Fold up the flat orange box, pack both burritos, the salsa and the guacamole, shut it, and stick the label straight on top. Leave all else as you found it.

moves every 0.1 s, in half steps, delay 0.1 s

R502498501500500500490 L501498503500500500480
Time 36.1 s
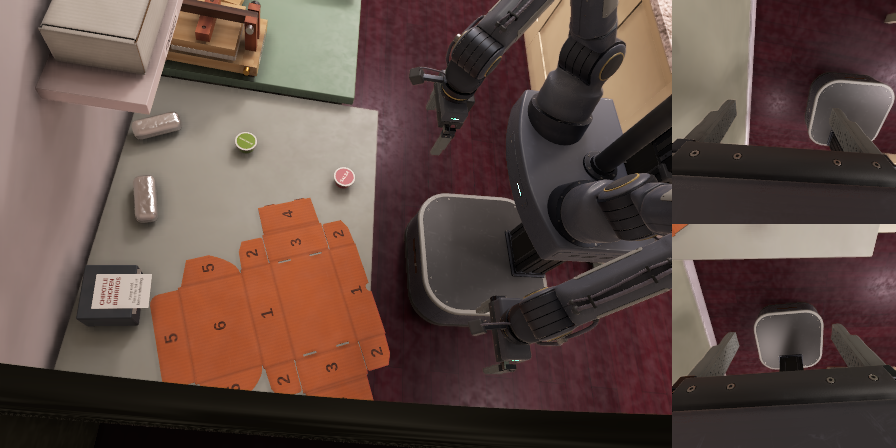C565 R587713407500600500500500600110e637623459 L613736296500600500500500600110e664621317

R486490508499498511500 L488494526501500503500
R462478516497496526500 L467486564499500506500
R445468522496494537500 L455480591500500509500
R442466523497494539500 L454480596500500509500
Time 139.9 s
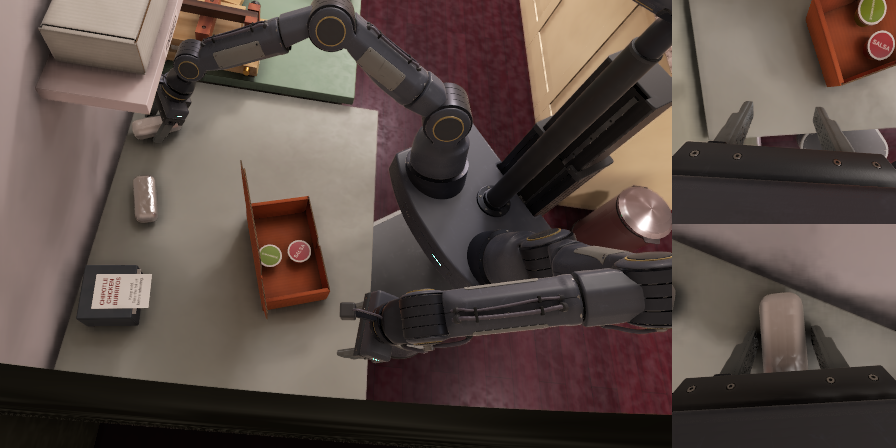C565 R426760423453586479460500591059e525678441 L539727296466594508521500598070e632642297

R503496499500500500497
hold
R500496500500500500497
hold
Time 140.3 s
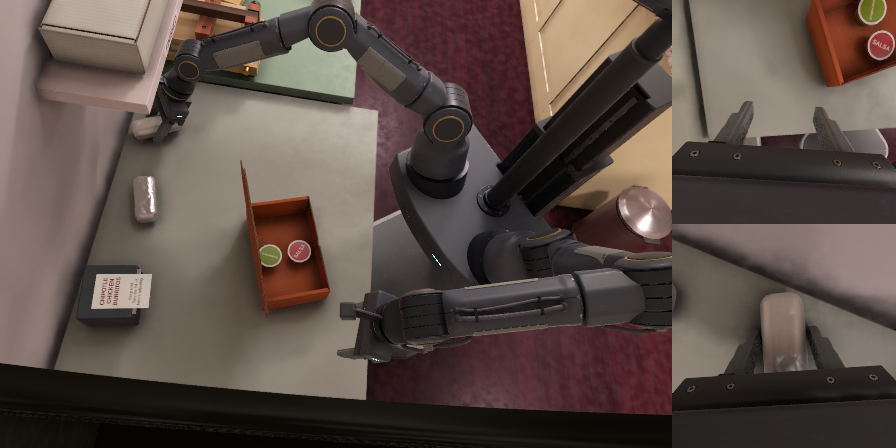C565 R426760423453586479460500591053e525678441 L539727296466594508521500598070e632642297

R503498499500500500497
hold
R502498501502500501497
hold
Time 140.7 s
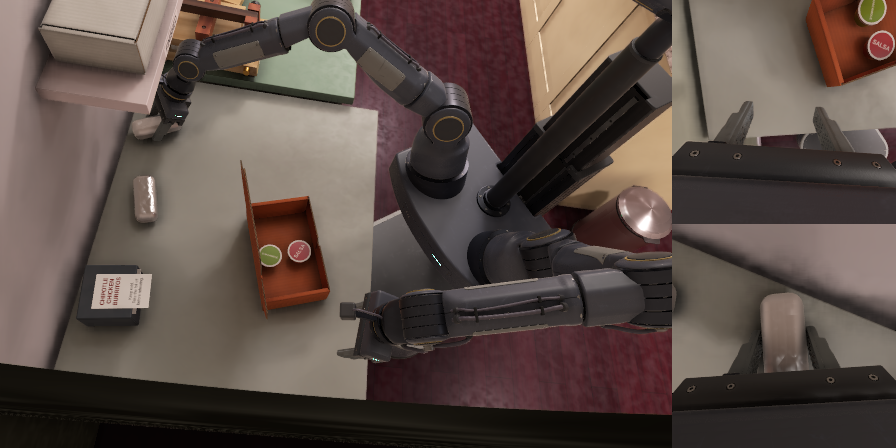C565 R426760423453586479460500591048e525678441 L539727296466594508521500598070e632642297

R503498499500500500497
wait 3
R503488499
R507472499
R530446498499502502500
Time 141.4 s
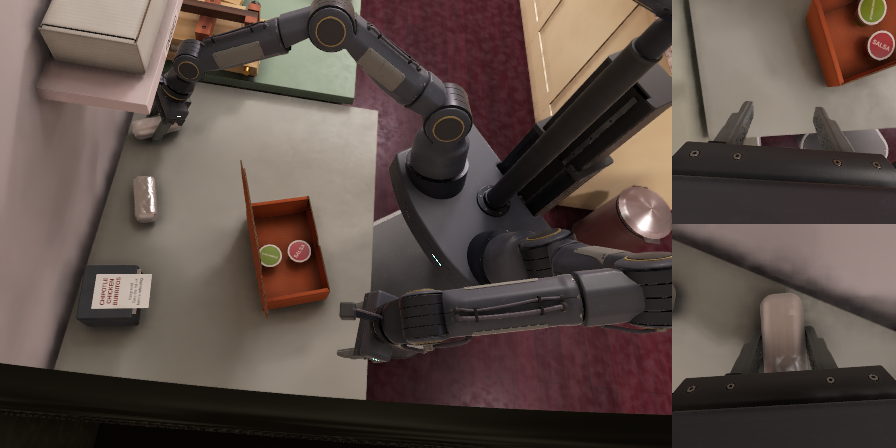C565 R426759423453586479460500591047e526676441 L539727296466594508521500598070e632642297

R559428496
R582424492500502500500
R594434490500504500500
R600446484500506500500
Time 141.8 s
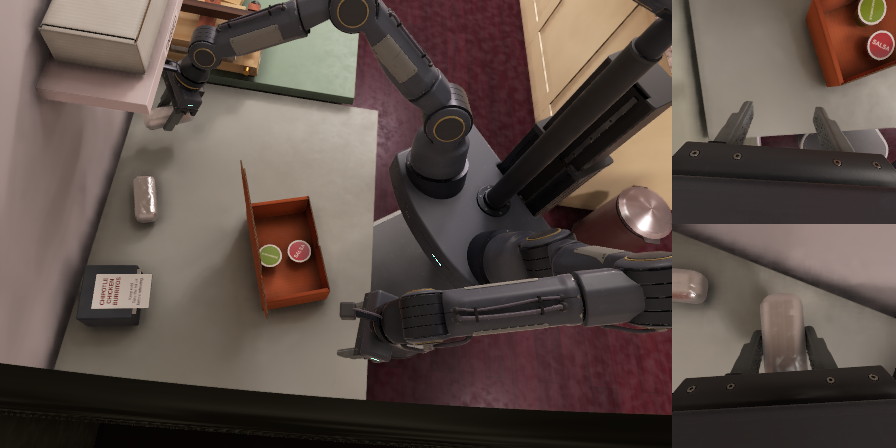C565 R437746422452586480461500592047e536663442 L540727296466594508521500598070e632642297

R601456473
R598470458501506498500
R597482444501508498500
R595490435500508500500
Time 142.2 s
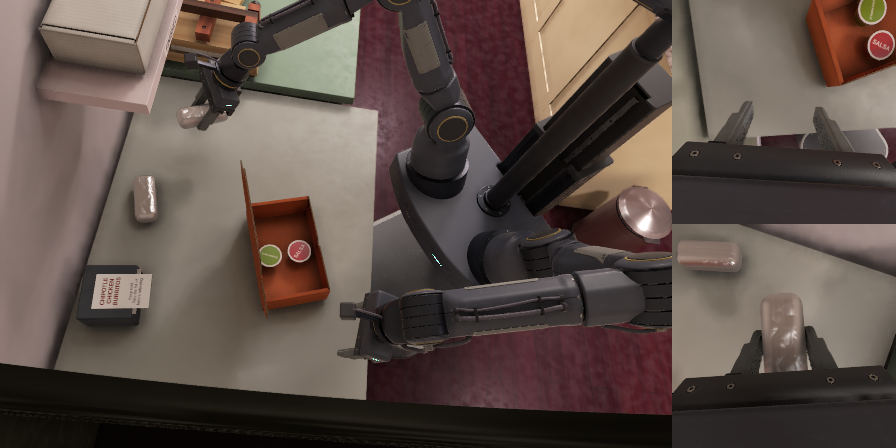C565 R461737415451586483466500594047e556644439 L540727296466594508521500598070e632642297

R598494433498508499500
R596496434498508499500
R594496433500510500500
R593496430500510500500
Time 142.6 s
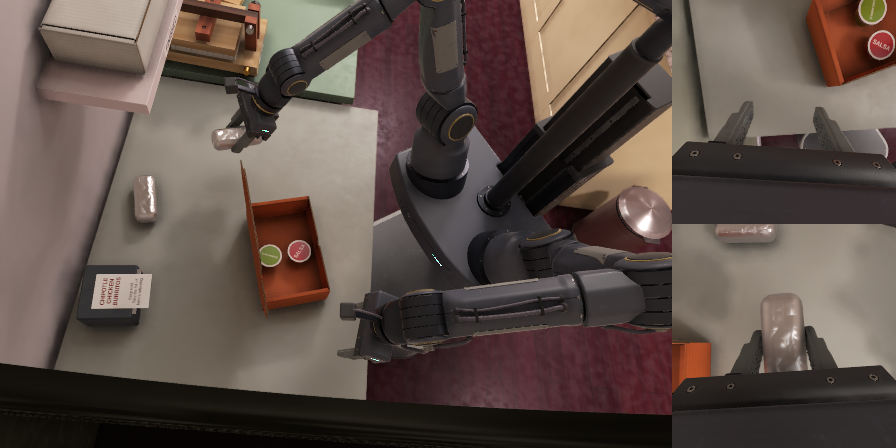C565 R481736400450586485472500596047e568638435 L540727296466594508521500598070e632642297

R589496425500508500500
R576496416498506499500
R557498408498504499500e497496464
R540500399e484500446
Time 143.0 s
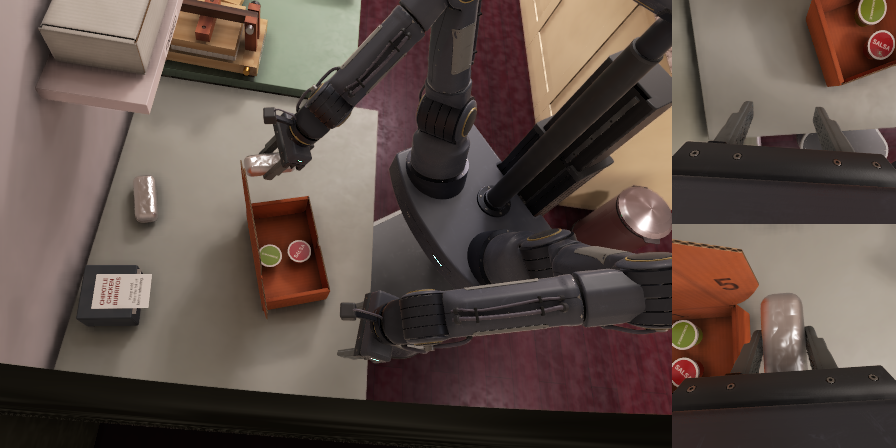C565 R497736386449585488477500597047e573636432 L540727296466594508521500598070e632642297

R528500390e482504429
R526498386e486508422
R525498384e488510418
R525498384e489514416
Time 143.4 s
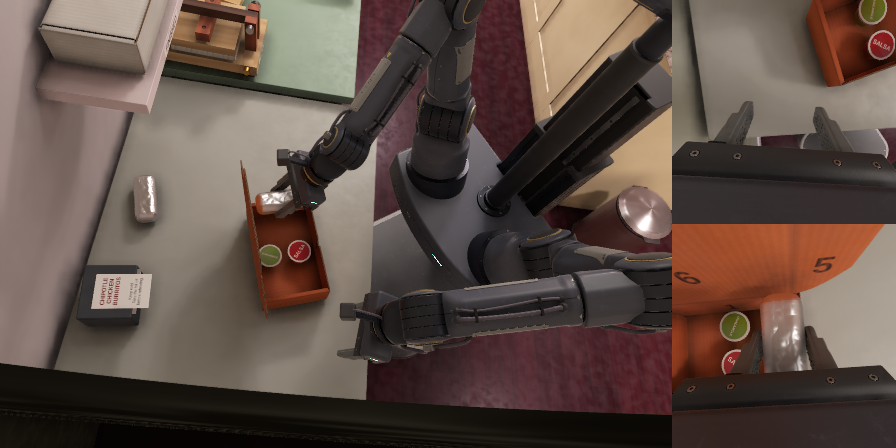C565 R504736362450586488478500597047e570636418 L540727296466594508521500598070e632642297

R523500387
R525508388
R523516399
R516510438
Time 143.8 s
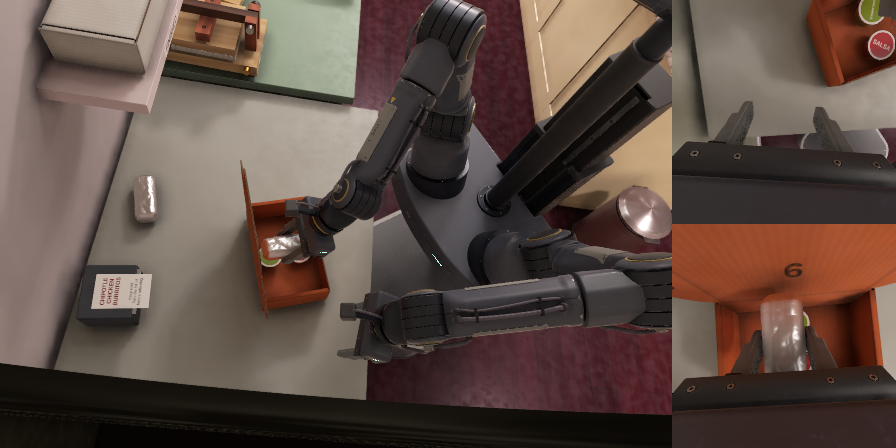C565 R510738335450586488478500597047e569641395 L540727296466594508521500598070e632642297

R507502479
hold
hold
hold
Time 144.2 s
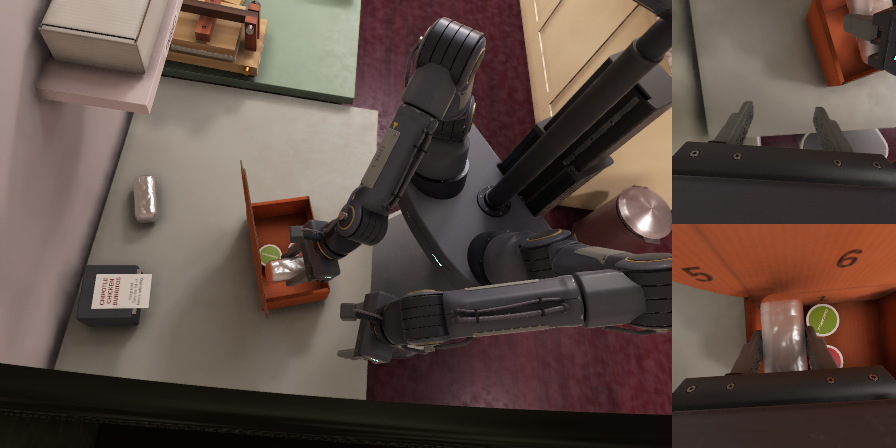C565 R511739329450586488477500597047e569642393 L540727296466594508521500598070e632642297

hold
R500498504
R497498505
hold
R501496503
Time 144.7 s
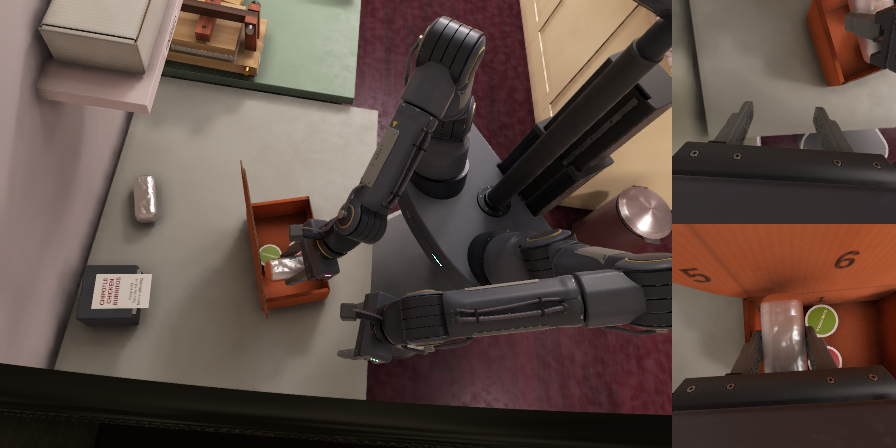C565 R510739330450586488477500597047e568642393 L540727296466594508521500598070e632642297

hold
hold
R502532501
R502566501
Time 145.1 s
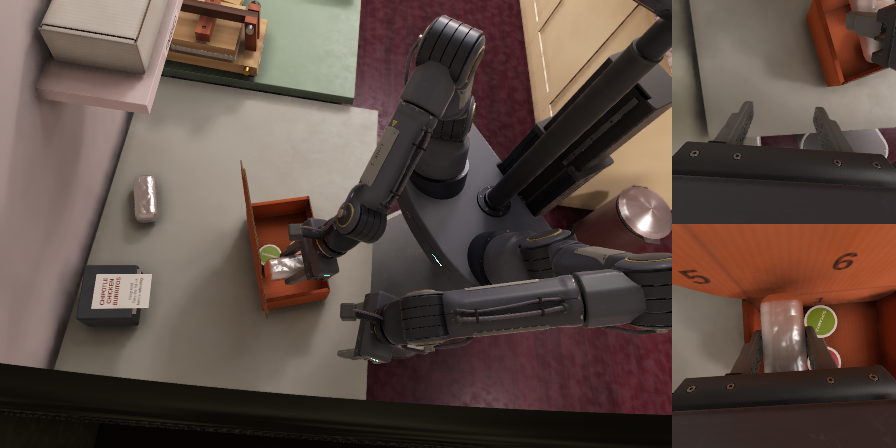C565 R510739329450586488477501597047e568643392 L540727296466594508521500598070e632642297

R501578503
R501572503
R502556501
R502536501500502500507
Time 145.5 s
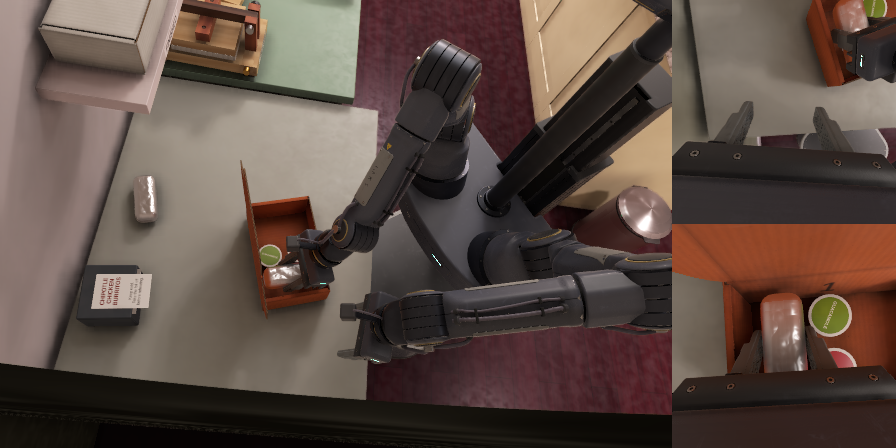C565 R510756330450586488477500597047e568648381 L540727295466594508521500598070e632642297

R503514504
R501502503500500500500
hold
R502498501
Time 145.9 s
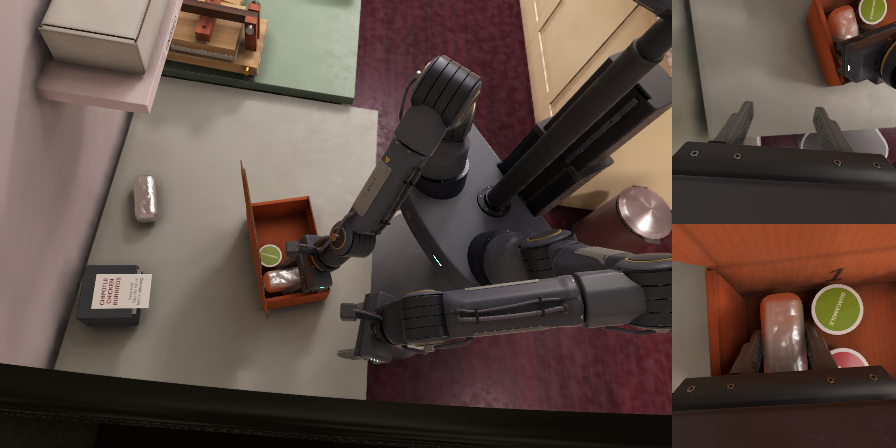C565 R510759330450586488478500598053e568649379 L540727296466594508521500598070e632642297

hold
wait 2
R501454503
R501410503
R501390503
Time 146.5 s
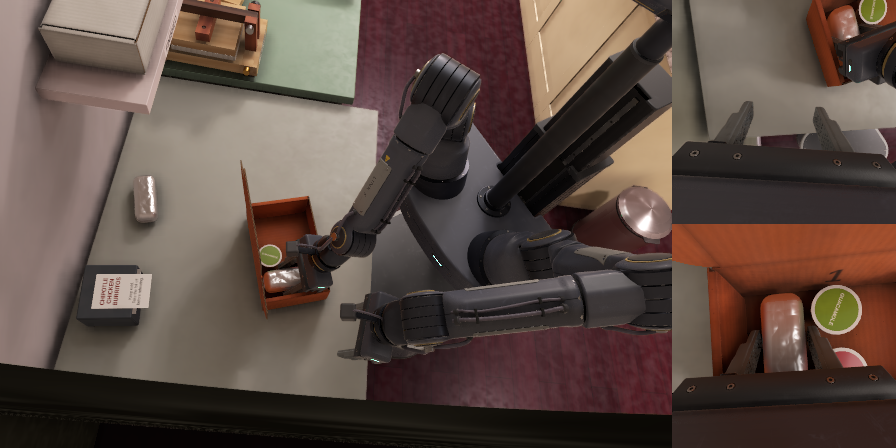C565 R510752329450586488478500598054e568645386 L540727295466594508521500598070e632642297

R497402510500500500540
R486432542500500500540
R475470580502500501540
R467490603502500501540
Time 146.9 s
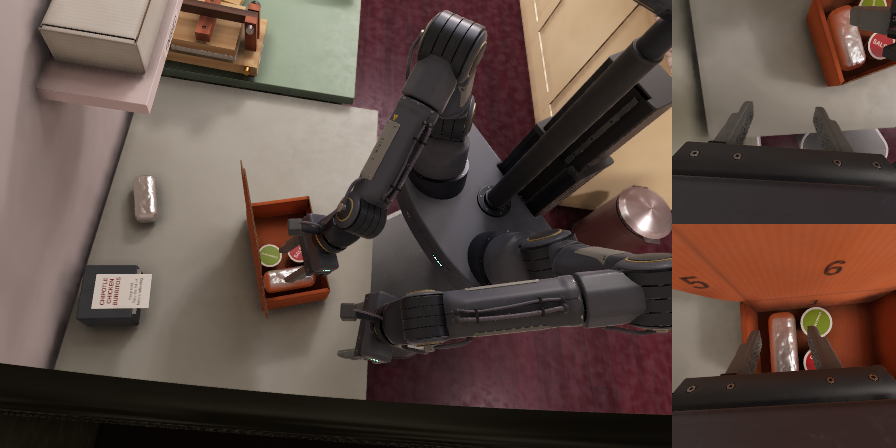C565 R508735336450586488478500598063e569639401 L540727295466594508521500598070e632642297

R465498606500500500536
R464500608
R466500607
R465498611502500501500
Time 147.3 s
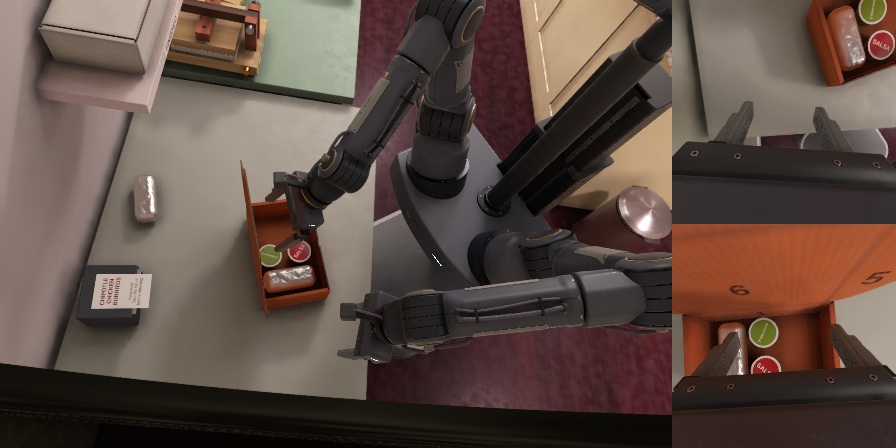C565 R500735359450586489478500597106e569637417 L540727296466594508521500598070e632642297

R466498609
R465498611
R465500606503498499500
R462502591503490499500
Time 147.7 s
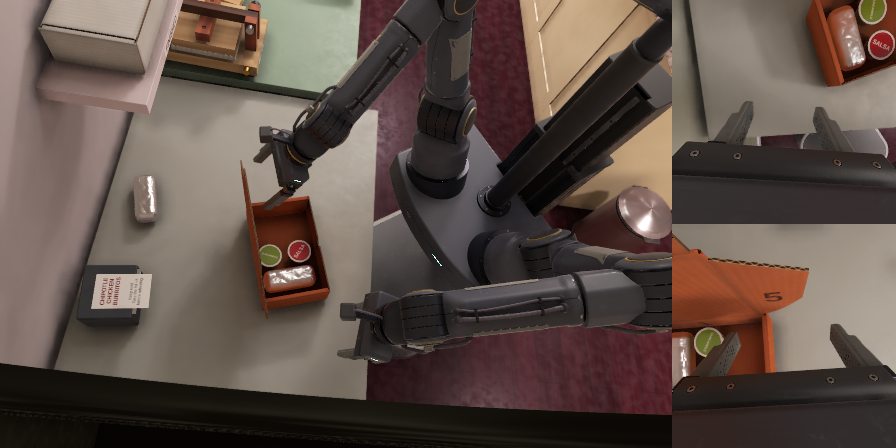C565 R494735380449585489477499597106e570636427 L540727296466594508521500598070e632642297

R459506571500480500500
R456510547500468500500
R456514526502458501500
R454516518502452501500
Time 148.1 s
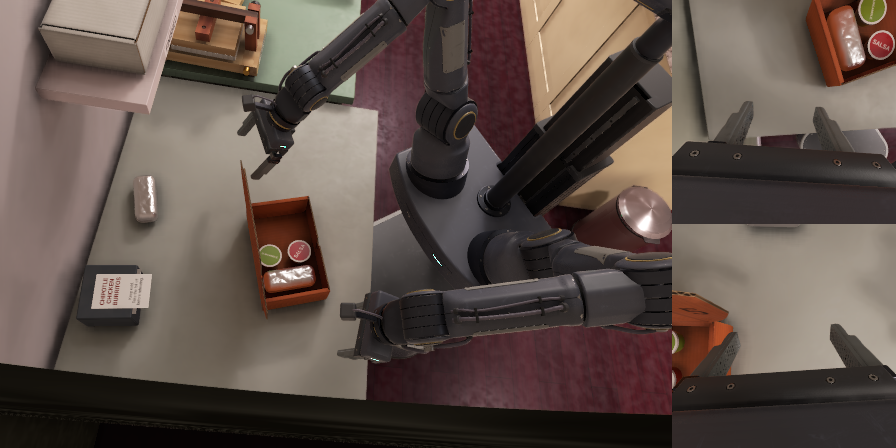C565 R484736395452586482463499593106e567638436 L540727296466594508521500598070e632642297

R452516517499448502500
R453518515499448502500
R450520516500446500500
R444528510502446501500
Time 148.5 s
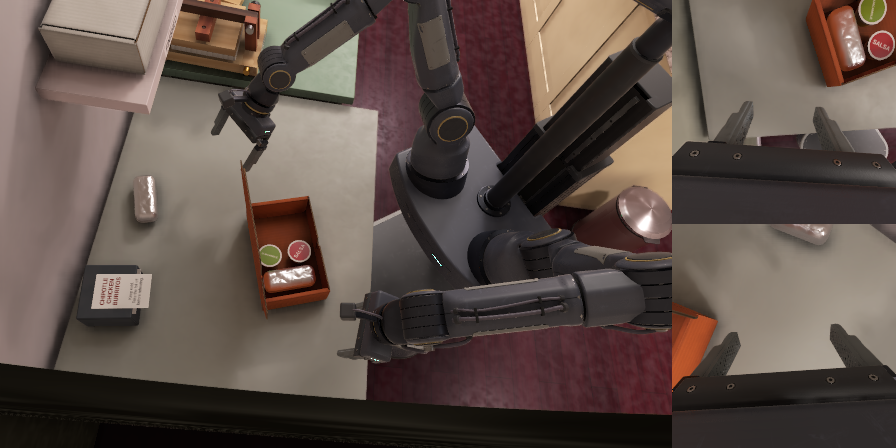C565 R472741399463586464428499570106e553649446 L540727296466594508521500598070e632642297

R435538494501452503500
R429540472500454504500
R429524450501454510500
R428508436502450513500
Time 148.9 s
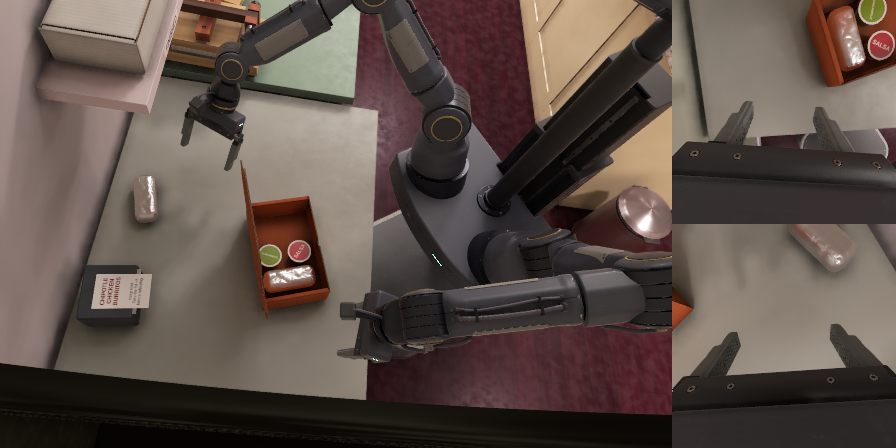C565 R458749396478585453408497539106e535665447 L539727296466594507521500598070e632642297

R426500427503444515500
R432500433501450514500
R452498451501464510500
R463496464501472510500
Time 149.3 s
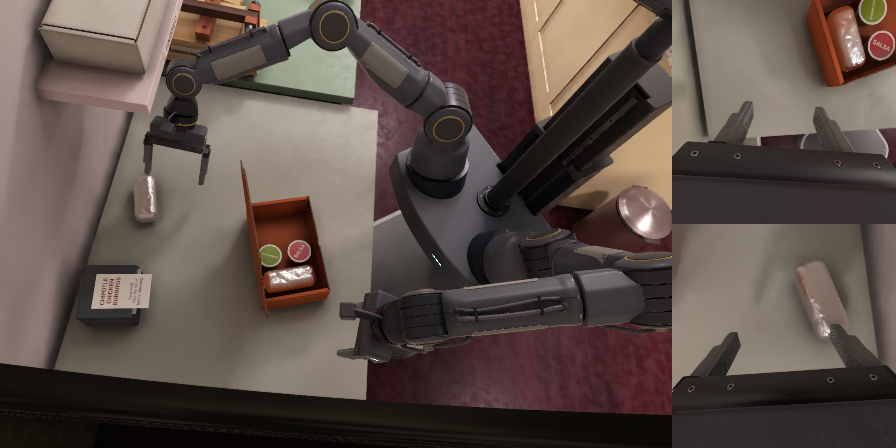C565 R444750383488584448401489505106e523680438 L539727296466594507521500598070e632642297

R469496469500476509500
R469498469501478507500
R480498478502484505500
hold
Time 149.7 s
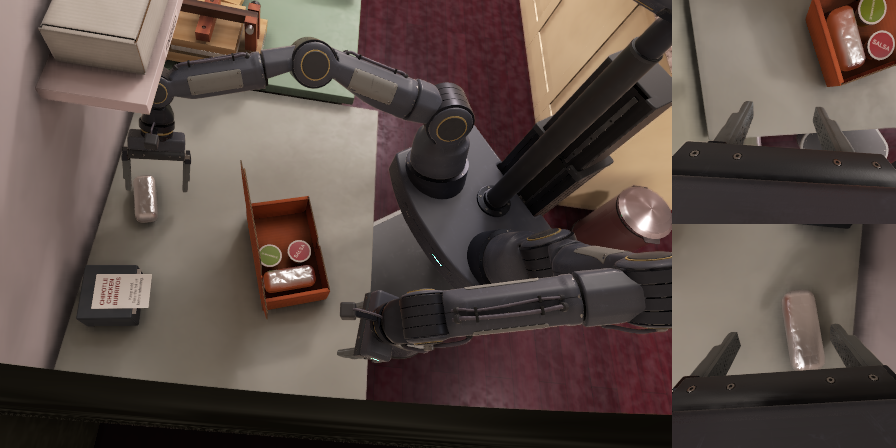C565 R436750375495584447403483483106e515698422 L539727296466594507521500598070e632642297

hold
R501496503
hold
hold
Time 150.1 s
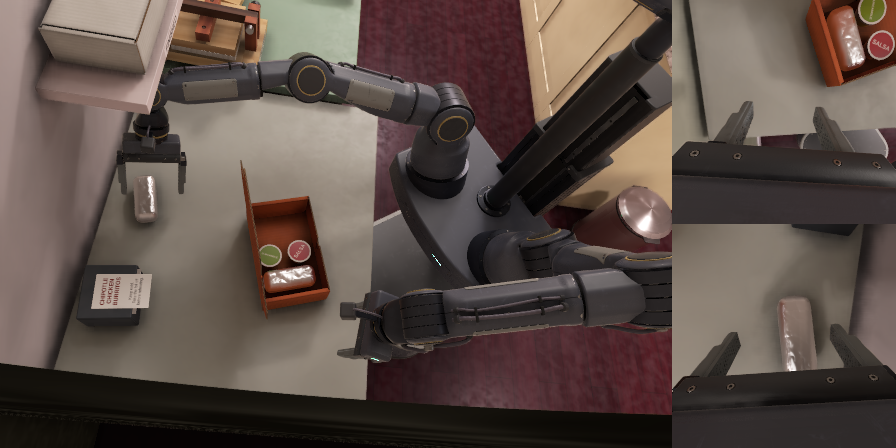C565 R435750374495585447403483482106e515698422 L540727296466594508521500598070e632642297

R501508498
R502522496
R503532495
R503534495500502500497
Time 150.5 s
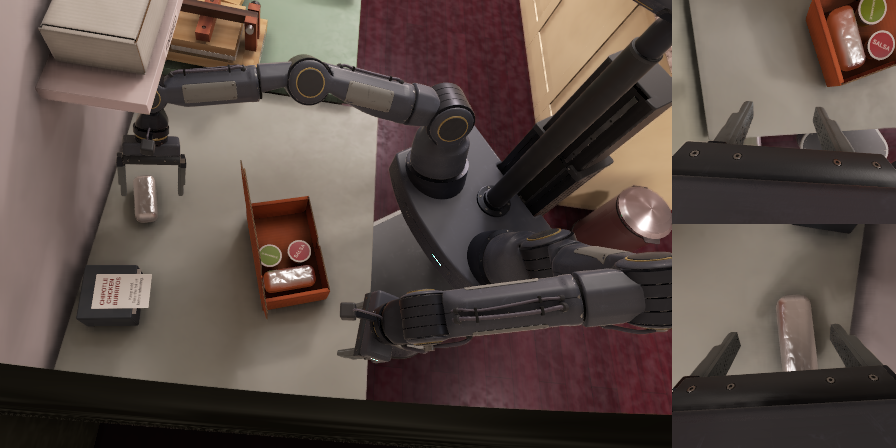C565 R435753374495584447403483482106e515700422 L540727296466594508521500598070e632642297

R508524498499500497496
R518512501501498494500
R524504502503498490497
R526502503501498489500
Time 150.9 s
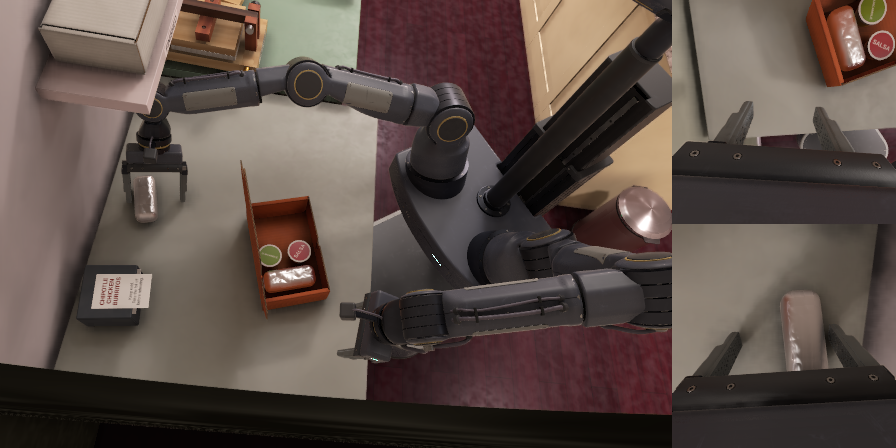C565 R437758373497585447403486482100e515701422 L539727296466594508521500598070e632642297

R527504501501498489497
R526504503503498490500
R524504502503498490497
R524504502501498489500
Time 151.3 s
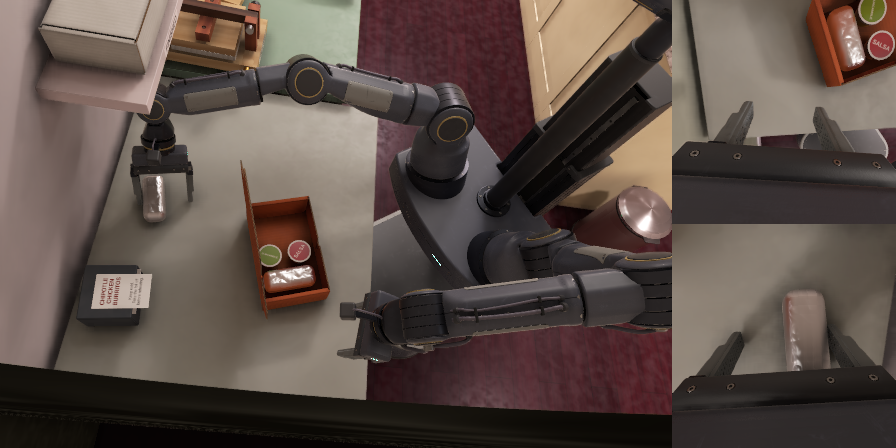C565 R442759374505586449402494481094e515700423 L540727296466594508521500598070e632642297

R518502501502498492497
R511500501
R504498500500500500497
hold
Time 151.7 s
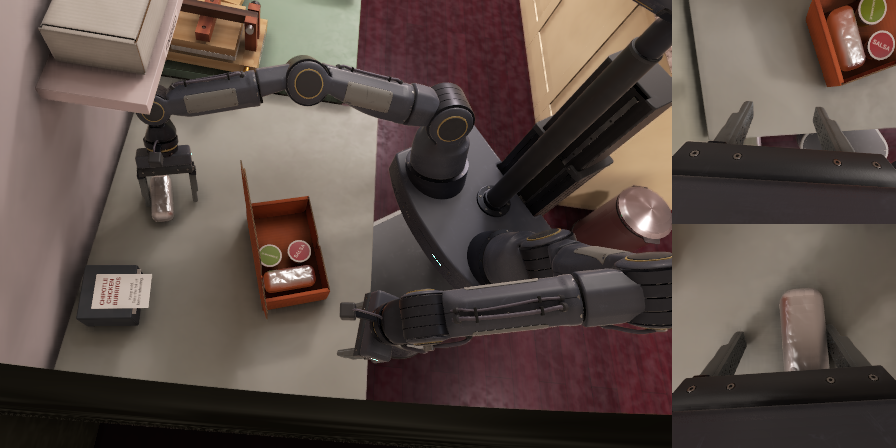C565 R445760374509586450402499480091e515700422 L539727296466594508521500598070e632642297

R503498499500500500497
hold
R504498500500500500497
hold
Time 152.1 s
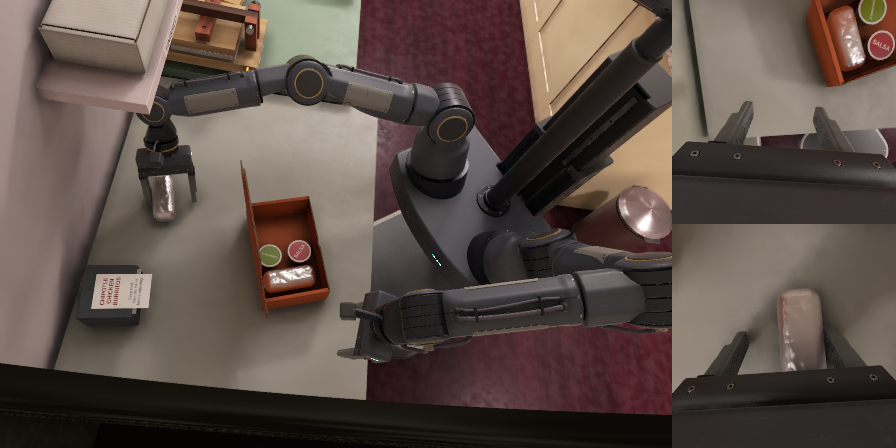C565 R444760374509586449402499480085e515701422 L539727296466594508521500598070e632642297

R502498501500500500497
hold
R503498499500500500497
hold
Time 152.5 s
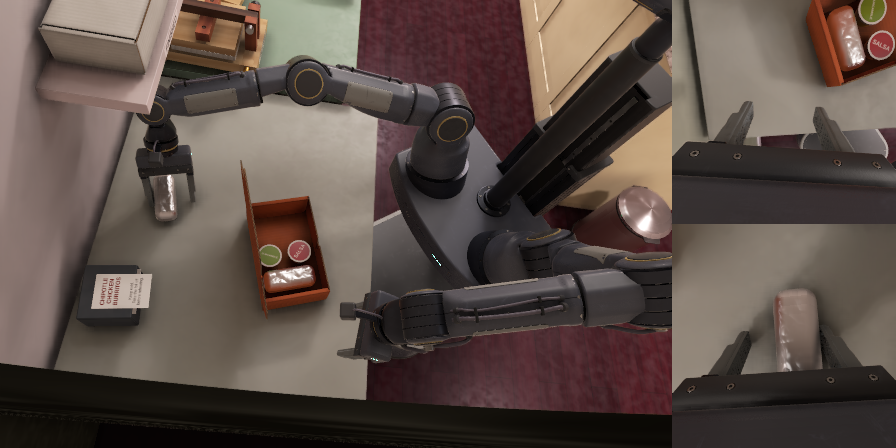C565 R444760374509586449402499480077e515701422 L539727296466594508521500598070e632642297

R502498501499500502497
hold
R504496500500500500497
hold
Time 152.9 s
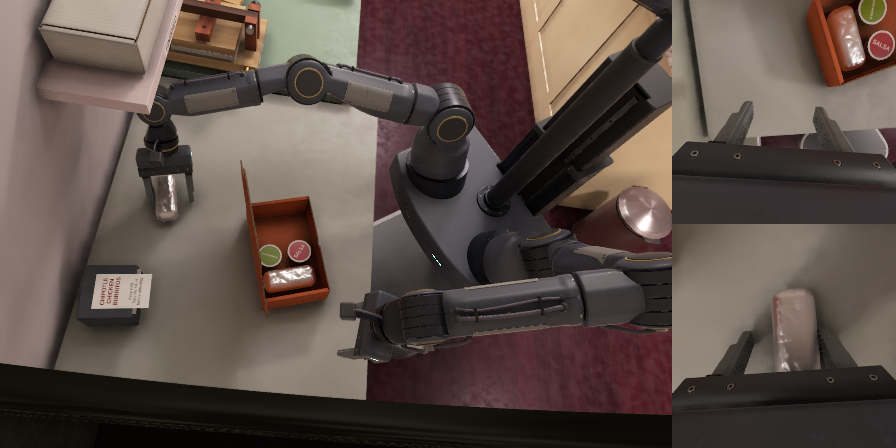C565 R444760374509586449402498480074e515700423 L540727296466594508521500598070e632642297

R503498499500500500497
hold
R502498501500500500497
hold
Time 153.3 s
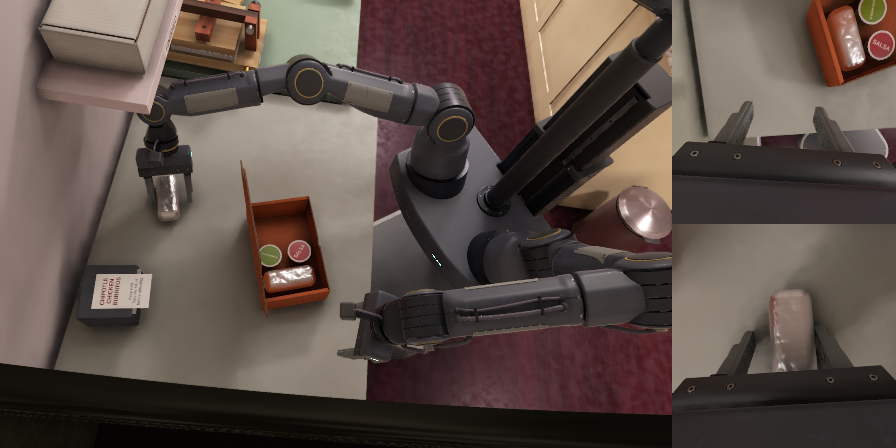C565 R444760374509586449402498480065e515701423 L539727296466594508521500598070e632642297

R504498500500498500497
hold
R503498499500500500497
hold
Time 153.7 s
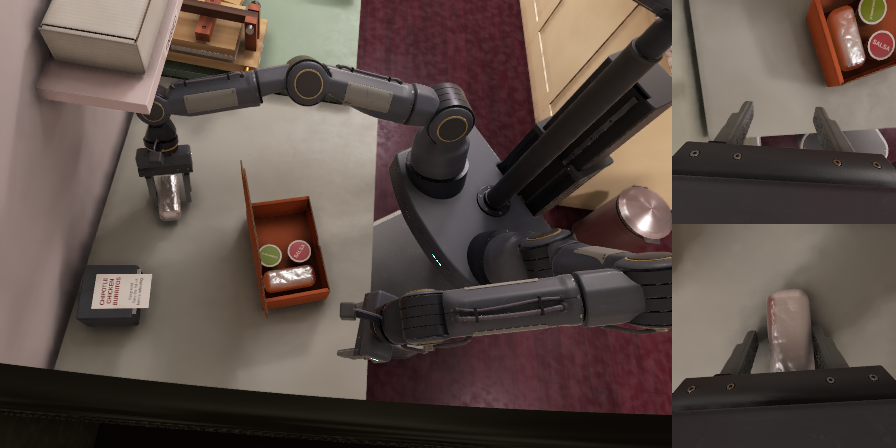C565 R445760374510586449402499479059e515701422 L539727296466594508521500598070e632642297

R502498501500500500497
hold
R504498500500500500497
hold
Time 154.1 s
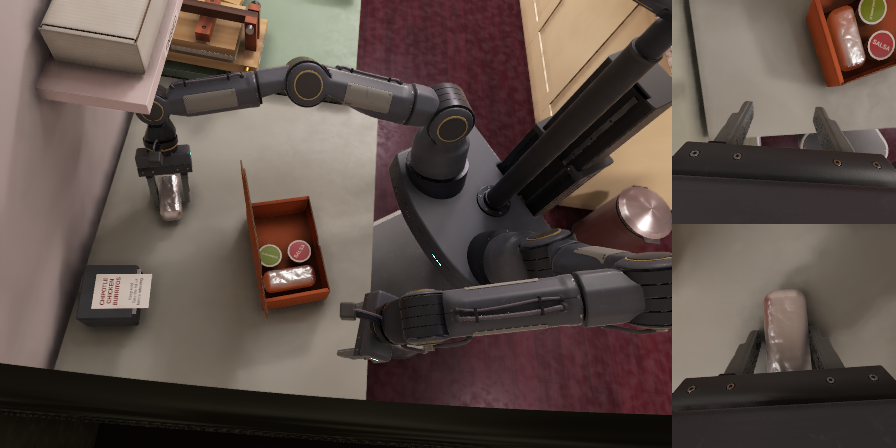C565 R444760374510586449402499479053e515701422 L539727296466594508521500598070e632642297

R502498501499500502497
hold
R503498499500500500497
hold
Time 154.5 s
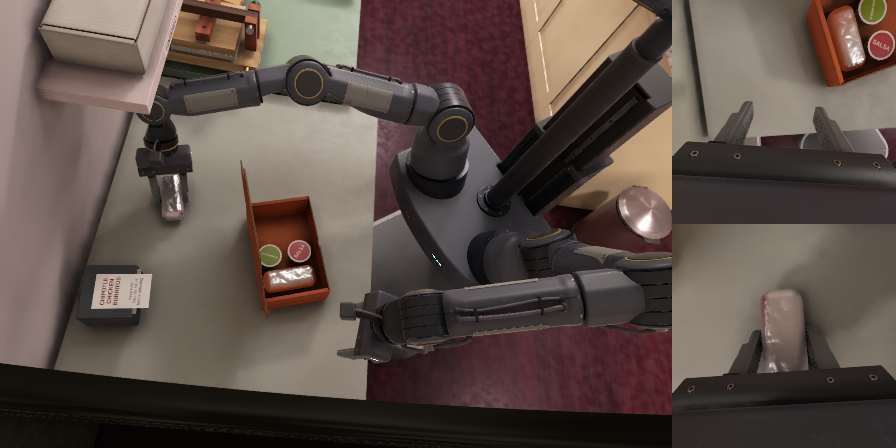C565 R444760374509585449402498479050e515701423 L540727296466594508521500598070e632642297

R503498499500500500497
hold
hold
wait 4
R505498498
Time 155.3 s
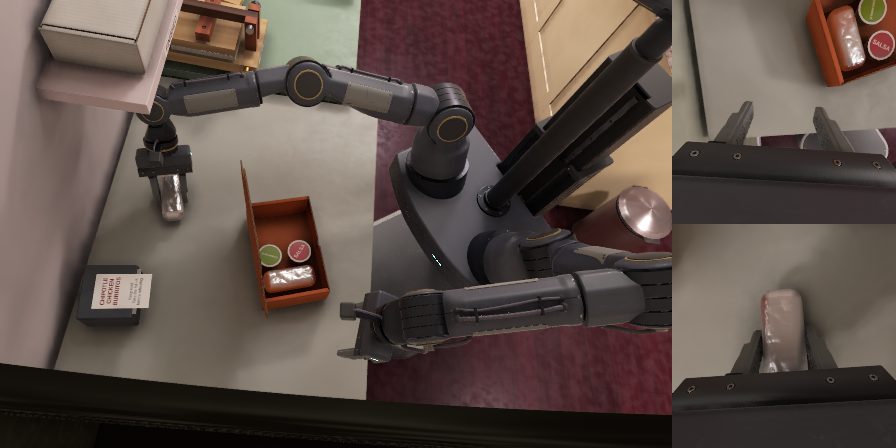C565 R444760374510585449402499479047e515701422 L540727296466594508521500598070e632642297

hold
hold
R504486500
R505476503500502500500
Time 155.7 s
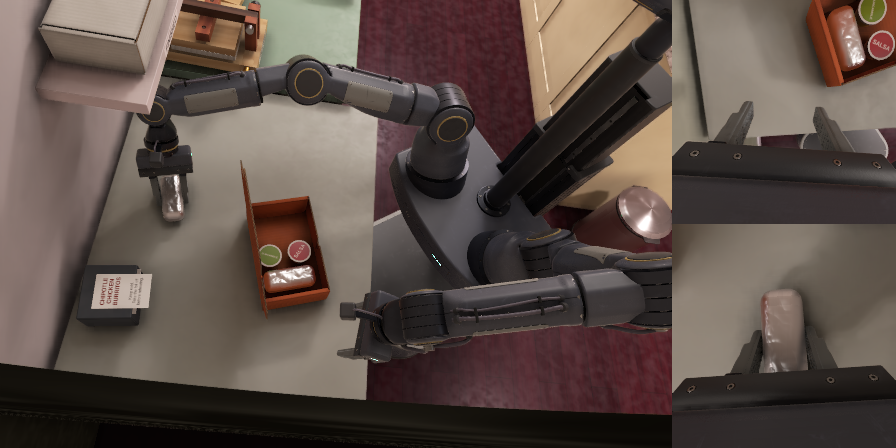C565 R445759374510585449402499479047e515700423 L539727296466594508521500598070e632642297

R518470512500506500500
R536472522500512500500
R543472526500516500500
R540476540500530500500
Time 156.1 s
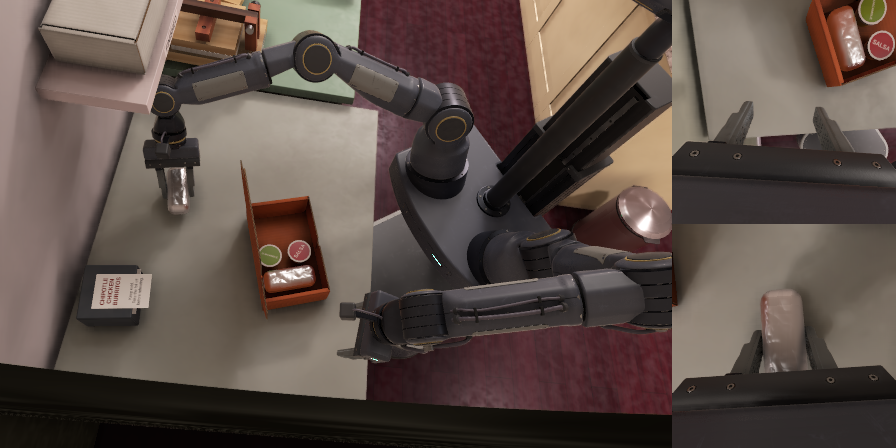C565 R451754377505586449401499487047e520686433 L540727296466594508521500598070e632642297

R535482558502548501500
R532484570500558500500
R534484571500558500500
R540478565500554500500
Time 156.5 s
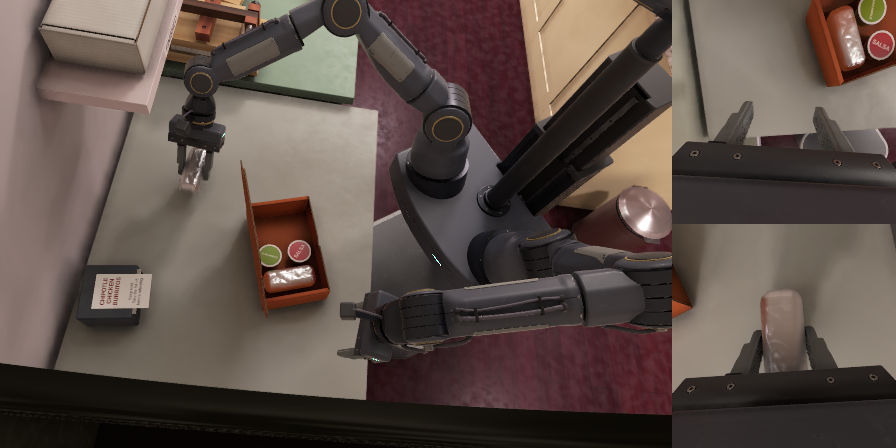C565 R457750391484586451404498527047e533667446 L540727296466594508521500598070e632642297

R548468558500552500500
R558460536501548498500
R567456514501548498500
R565464494500550500500
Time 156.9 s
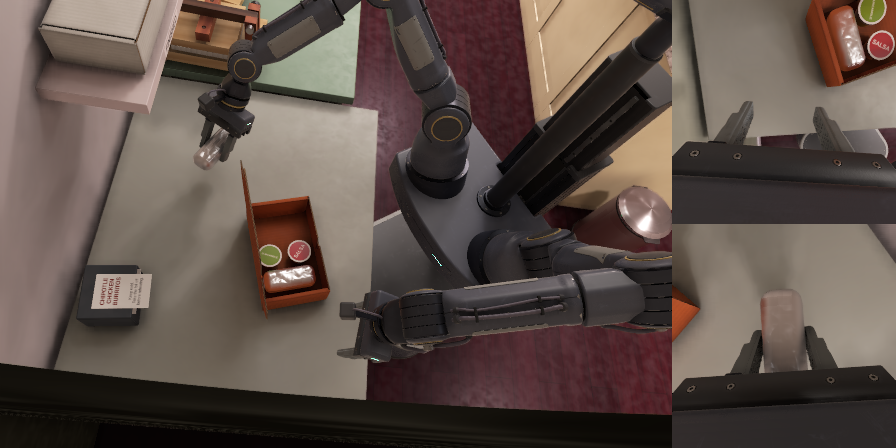C565 R469743400467586460421498561047e550651447 L540727296466594508521500598070e632642297

R562472486500556500500
R555478482501554498500
R550478484501550498500
R549480481500550500500
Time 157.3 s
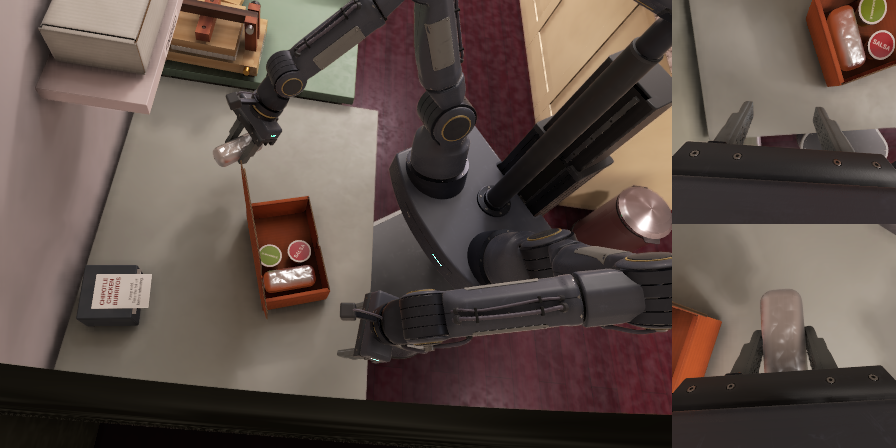C565 R481738397455586477451498587047e564640438 L540727296466594508521500598070e632642297

R552482472500546500500
R554486455500538500500
R555492432500524500500e512492470
R555498412500512500500
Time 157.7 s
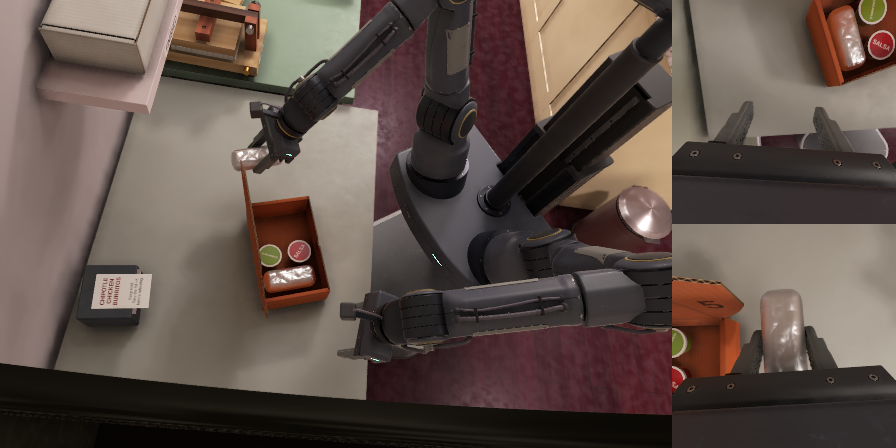C565 R491735390450586489475497597047e570637433 L540727296466594508521500598070e632642297

R555502400
R553504395
R548512396
R537518411
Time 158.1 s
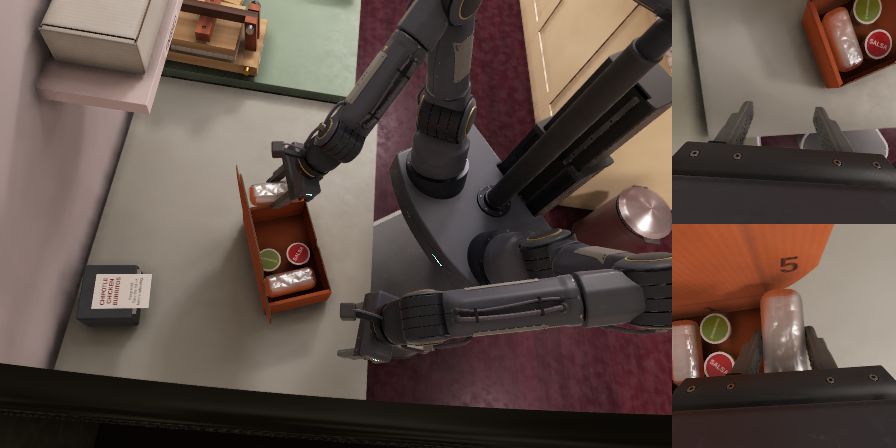C565 R503737365450586491478497598047e569636418 L540727296466594508521500598070e632642297

R521512450
hold
R501498503497500501500
hold
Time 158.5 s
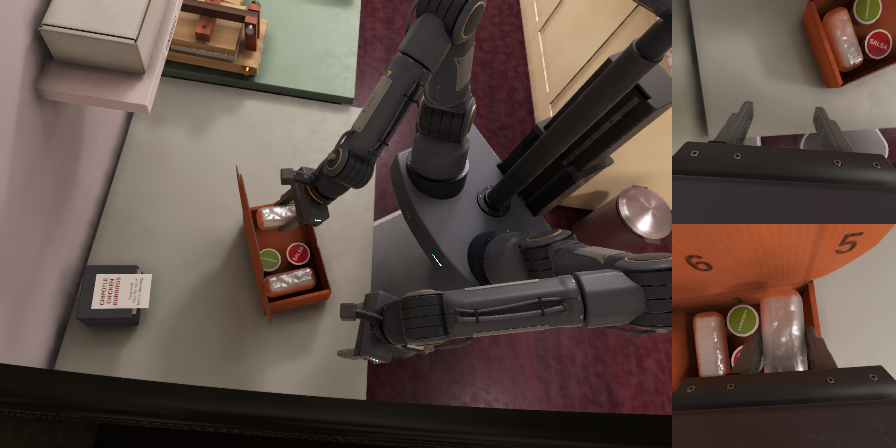C565 R506739359450586491478498598047e569637413 L540727296466594508521500598070e632642297

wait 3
R501498503
R499498502
hold
hold
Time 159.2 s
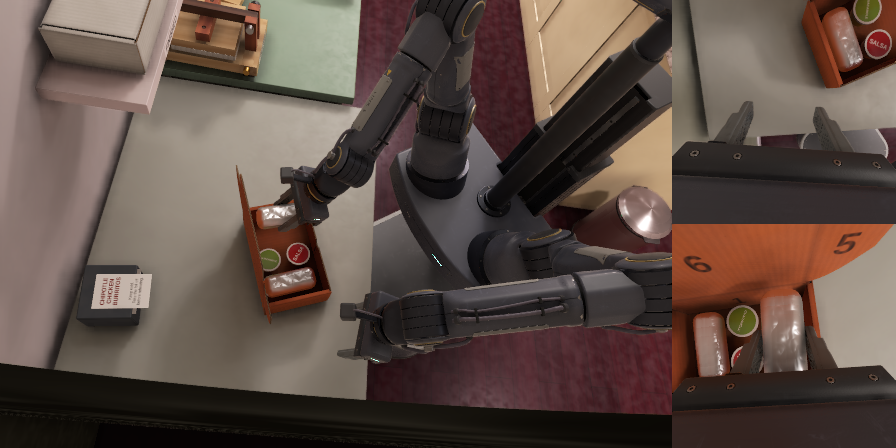C565 R505739359450586490478498598047e569637413 L540727296466594508521500598070e632642297

R497506494500494500500
R493516487500488500500
R493538492
R499558497500496500500
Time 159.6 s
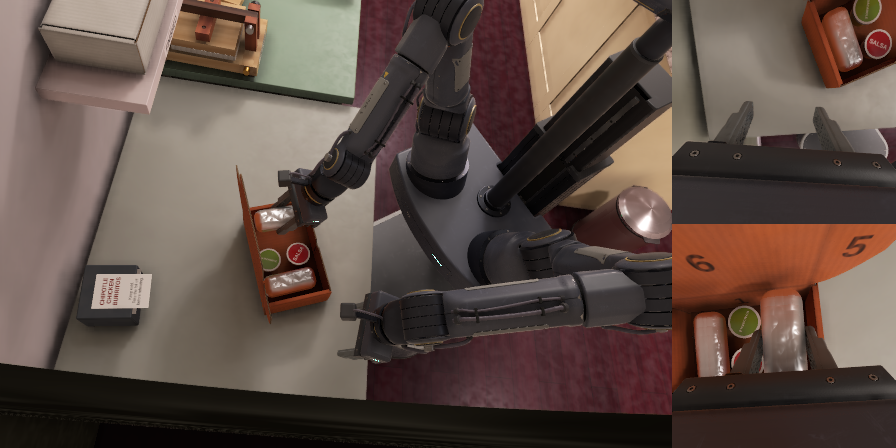C565 R504742357450586488473498596047e566638409 L540727296466594508521500598070e632642297

R502566501
R502562501
R502548501
R502532501499500502507
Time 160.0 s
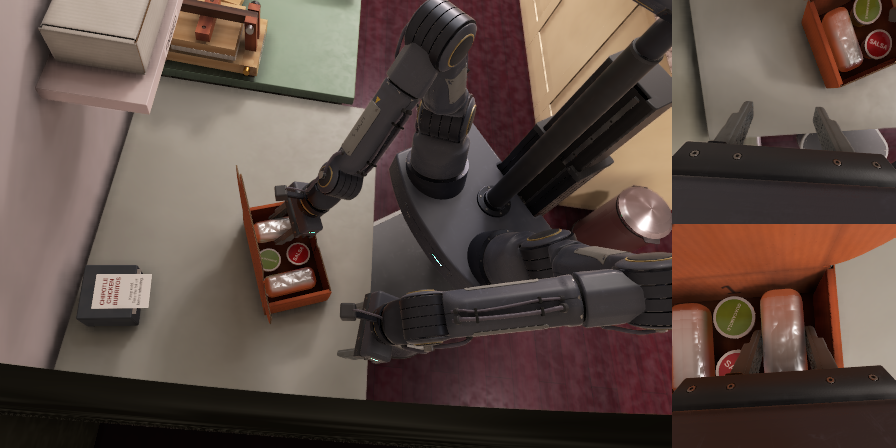C565 R504756357451586488472498596047e565642397 L540727296466594508521500598070e632642297

R504514502
R504504502
hold
hold
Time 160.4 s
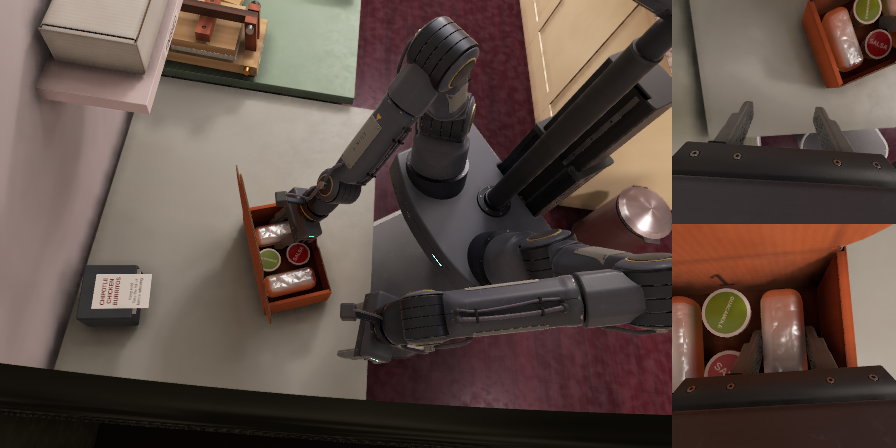C565 R504759357450586487472498596049e566643393 L540727296466594508521500598070e632642297

hold
hold
hold
R501454503 L477502513503498515500
R501410503500500500516 L451506523505496532500
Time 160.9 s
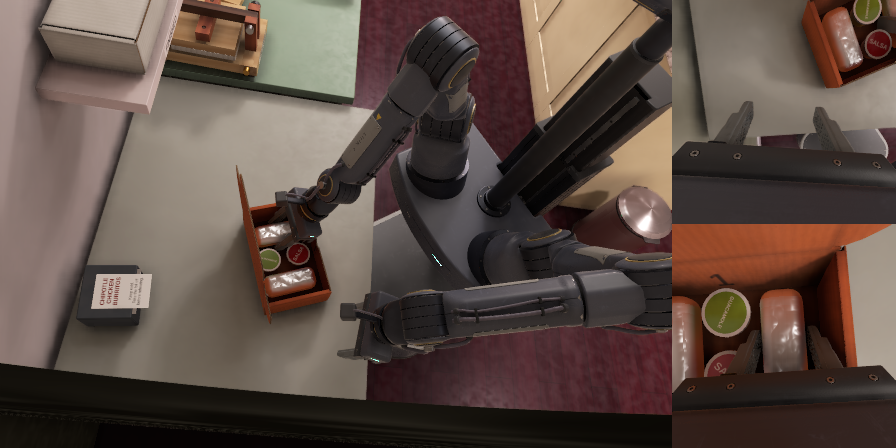C565 R504758357450586487472498596054e566643393 L539727296465593508521500598070e632642297

R499396506501498498500 L442506532506496540500
R495408513502492496500 L442504530506496540500
R485438535501478494500 L447504526508496536500
R476462556502464492500 L451504523507498533500
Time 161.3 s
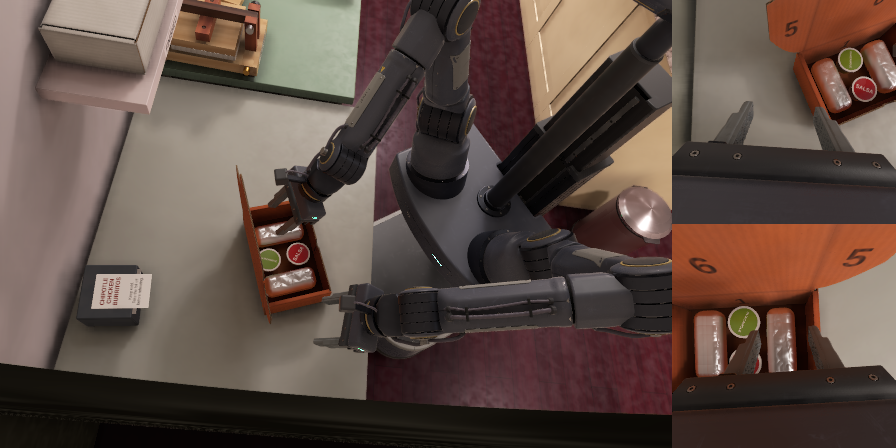C565 R502736360453587484465498594069e567637420 L525729302438578511517500598070e629644295

R472474567503456490500 L453502524505498532500
R472476571504454489500 L454502522505496532500
R477480563505458491500 L462500520504498530500
R488488534502474496500 L480500512502498517500
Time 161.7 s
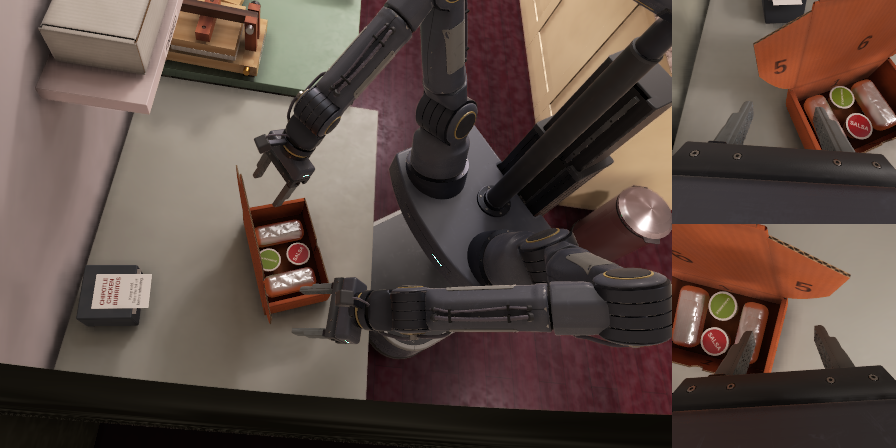C565 R496731375467591473437500578070e566639435 L515729307422561512516500599070e624647291

R497496510
L502498501
hold
hold
hold
